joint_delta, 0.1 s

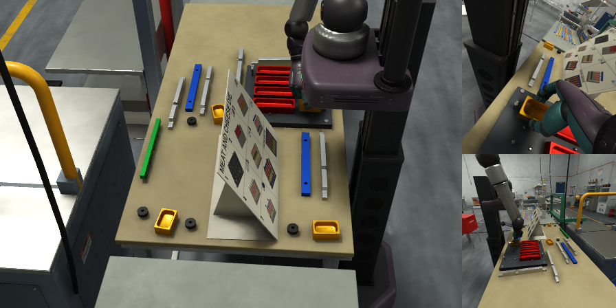R joints 88 73 17 113 -28 40 -132, 111 -173 918, -23 2 -97, 3 100 1, 40, tips 14 18 124, 24 73 126, 6 74 125, -10 43 56, -22 42 51. Torso joints 931. Base. Camera 207 1258 2058, 9 -71 -70, -100 -9 -3

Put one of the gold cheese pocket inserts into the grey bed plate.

R499502499499496495498485t503529493i498485497m500487496r500499500l500500500 B500500500
